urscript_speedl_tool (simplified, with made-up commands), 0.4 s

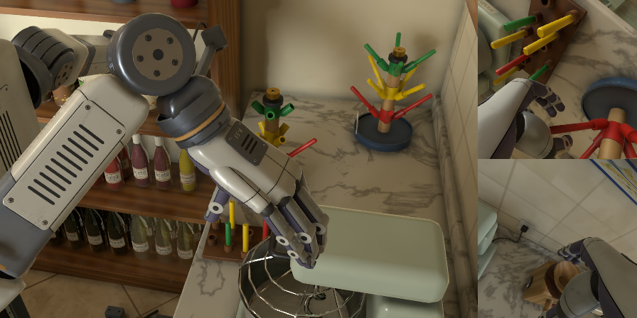R 21 414 393, 0 100 0, 93 0 -36, 96, tips 15 -12 123, 21 106 124, 4 106 125, -13 107 122, -28 104 102. L 33 818 989, 66 49 57, -13 -68 72, 36, tips 15 -22 124, 24 -72 125, 6 -72 125, -10 -40 62, -22 -39 56. Base. Camera 969, -1 63 78, 100 1 0

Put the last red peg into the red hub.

right: speedl(in_tool([0.000, 0.000, 0.000, 0.00, 0.00, 0.00]), a=5)
right: rq_move(0)
right: set_thumb([0.000, 0.000, 0.000])
right: set_index([0.000, 0.000, 0.000])
right: set_middle([0.000, 0.000, 0.000])
right: set_ring([0.000, 0.000, 0.000])
right: set_little([0.000, 0.000, 0.000])
left: speedl(in_tool([-0.115, -0.019, -0.041, 0.03, 0.22, -0.55]), a=5)
left: rq_move(162)
left: set_thumb([0.000, 0.000, 0.000])
left: set_index([-0.001, 0.003, 0.001])
left: set_middle([0.000, 0.000, 0.000])
left: set_ring([0.000, 0.000, 0.007])
left: set_little([-0.001, -0.002, 0.006])
set_base([0.000, 0.000, 0.000])
